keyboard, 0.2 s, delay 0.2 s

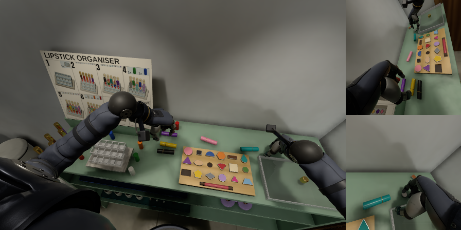R 402 590 325, -16 97 15, 71 1 70, 25, tips 15 19 125, 15 74 126, 6 44 74, -10 40 66, -21 39 59. L -33 494 331, 0 100 0, -89 0 -45, 24, tips 15 -20 124, 15 -74 125, 6 -44 74, -10 -40 66, -22 -39 59. Base. Camera 641, 0 75 66, 100 0 0

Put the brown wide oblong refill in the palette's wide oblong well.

R> d40 f4 w23 e6 x1
